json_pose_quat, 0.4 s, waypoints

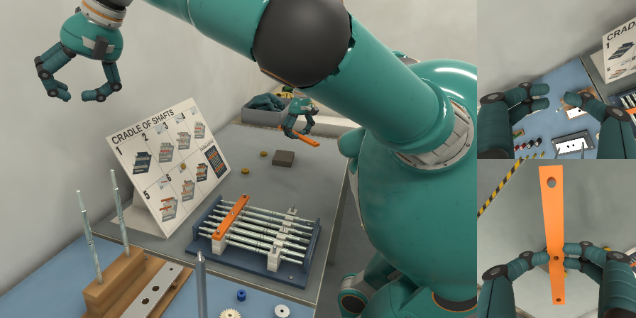R 349 -242 142, 1 0 -100, 61 79 0, 16, tips 0 -18 129, 12 16 130, -12 16 130. L 615 410 411, 51 10 -86, -43 -83 -35, 19, tips 0 18 129, 12 -17 131, -12 -17 130. Base. Camera 153 796 554, 34 -83 -43, -93 -38 1
{"right": {"position": [0.349, -0.242, 0.142], "rotation": [0.005, 0.323, 0.946, -0.001], "gripper": 0.016, "thumb": [0.000, -0.018, 0.129], "index": [0.012, 0.016, 0.130], "middle": [-0.012, 0.016, 0.130]}, "left": {"position": [0.615, 0.410, 0.411], "rotation": [0.120, -0.927, 0.261, -0.239], "gripper": 0.019, "thumb": [0.000, 0.018, 0.129], "index": [0.012, -0.017, 0.131], "middle": [-0.012, -0.017, 0.130]}, "base": [0.000, 0.000, 0.000]}

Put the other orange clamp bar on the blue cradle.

{"right": {"position": [0.327, -0.095, 0.142], "rotation": [0.001, 0.473, 0.881, 0.002], "gripper": 0.002, "thumb": [0.000, 0.000, 0.118], "index": [0.012, 0.000, 0.121], "middle": [-0.012, 0.000, 0.122]}, "left": {"thumb": [0.000, 0.019, 0.129], "index": [0.012, -0.018, 0.131]}}
